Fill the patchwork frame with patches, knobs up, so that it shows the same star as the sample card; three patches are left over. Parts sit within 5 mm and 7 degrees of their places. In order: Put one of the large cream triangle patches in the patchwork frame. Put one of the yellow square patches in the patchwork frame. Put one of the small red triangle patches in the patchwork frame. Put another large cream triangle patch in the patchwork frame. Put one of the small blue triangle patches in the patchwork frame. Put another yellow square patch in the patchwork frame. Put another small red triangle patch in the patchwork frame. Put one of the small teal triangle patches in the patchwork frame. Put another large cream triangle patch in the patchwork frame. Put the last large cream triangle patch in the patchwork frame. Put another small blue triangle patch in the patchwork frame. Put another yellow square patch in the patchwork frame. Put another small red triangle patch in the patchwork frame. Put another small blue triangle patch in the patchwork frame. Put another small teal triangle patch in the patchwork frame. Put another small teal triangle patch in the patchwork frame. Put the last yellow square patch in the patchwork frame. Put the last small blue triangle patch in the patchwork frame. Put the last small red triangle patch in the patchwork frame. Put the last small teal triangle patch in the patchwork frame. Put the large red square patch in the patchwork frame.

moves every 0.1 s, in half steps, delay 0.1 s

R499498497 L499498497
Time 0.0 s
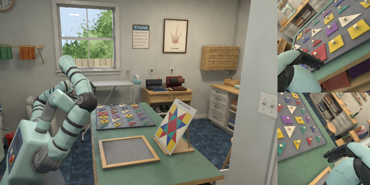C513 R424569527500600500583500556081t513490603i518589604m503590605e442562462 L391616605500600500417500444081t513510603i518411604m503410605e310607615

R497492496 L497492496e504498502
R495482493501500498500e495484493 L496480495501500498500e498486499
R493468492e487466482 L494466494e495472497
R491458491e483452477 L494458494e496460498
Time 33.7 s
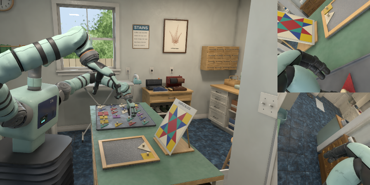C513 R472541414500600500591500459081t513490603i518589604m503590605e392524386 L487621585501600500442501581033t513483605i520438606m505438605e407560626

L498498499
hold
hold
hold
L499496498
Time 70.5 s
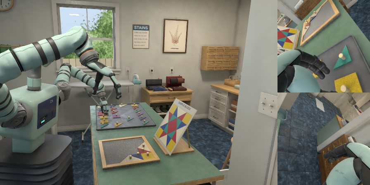C513 R472541414500600500591500458081t513490603i518589604m503590605e392524386 L437620594501600500441501581033t513483605i520438605m506437605e361545626

hold
L496498499
hold
L498510499t500494500i500505500m500505500
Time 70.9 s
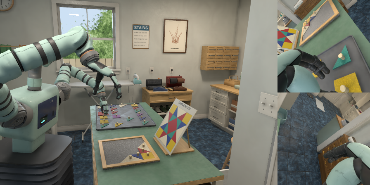C513 R473541414500600500591500459081t513490603i518589604m503590605e392524386 L437621594500600500442500581033t513483605i520438605m506437605e361545626

L499532498
L499544498m500505500
L498542499t500495500i500505500m500505500
L496532501502502501500t500496500i500505500m500505500
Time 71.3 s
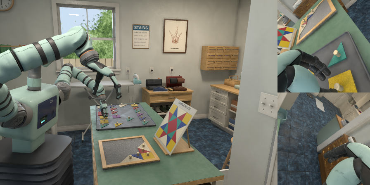C513 R472541414500600500591500459081t513490603i518589604m503590605e392524386 L437626594500600500442500581025t513479605i520442605m506441605e365546628

L496522499t500496500i500505500m500505500
L498512499t500495500i500505500m500505500
Lt500495500i500505500m500505500
L498498499t500495500i500505500m500505500
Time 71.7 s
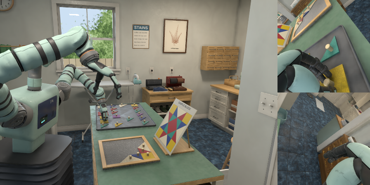C513 R472541414500600500591500459081t513490603i518589604m503590605e392524386 L436633594499600500442500582015t513474605i520447605m505447605e368547629

Lt500499500i500501500m500501500
Lt500498500i500501500m500501500
Lt500498499
L498488499m500502499
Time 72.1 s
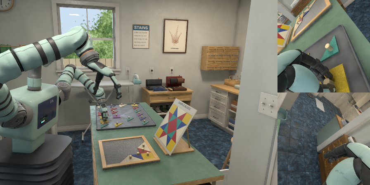C513 R472541414500600500591500458081t513490603i518589604m503590605e392524386 L436633594500600500442499582007t513470605i520451605m506451605e368547629

L499470498
L499454498i500502500
L498442499m500501500
L496450499
